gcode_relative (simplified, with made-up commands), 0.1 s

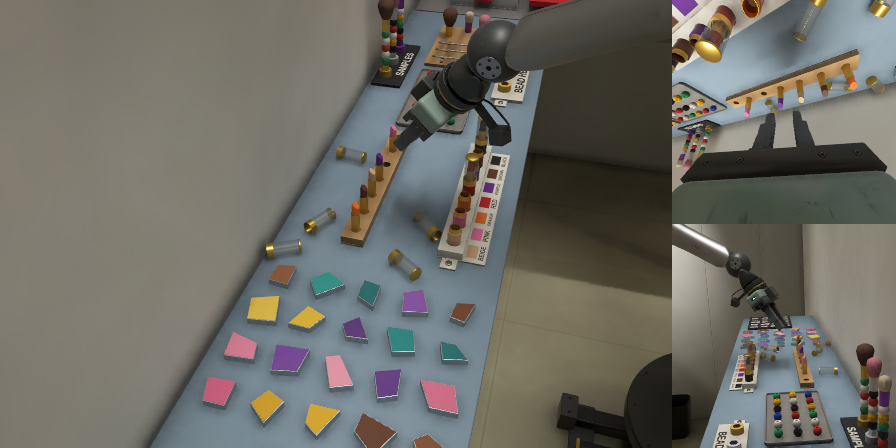R 689 144 130, 54 -23 -81, 35 94 -3, 25. Base. Camera 500 1000 689, 26 -72 -64, -95 -32 -3

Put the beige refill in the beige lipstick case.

G91 G1 X13.9 Y3.9 Z-8.2 A1.3 B2.8 C1.4 S22.3
